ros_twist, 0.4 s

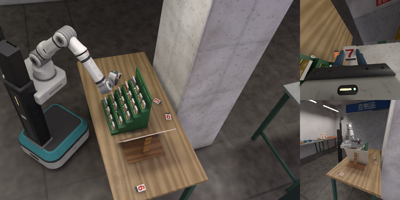R 264 -473 237, 87 28 -40, 43 -6 90, 37. Base. Camera -804 -1233 1572, 59 26 -77, 52 -85 11

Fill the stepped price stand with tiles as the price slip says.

twist: {linear: {x: -0.207, y: -0.117, z: -0.031}, angular: {x: 1.04, y: -0.35, z: -1.10}}
gripper: {position: 0.001}
cmd_vel: {linear: {x: 0.000, y: 0.000}, angular: {z: 0.000}}
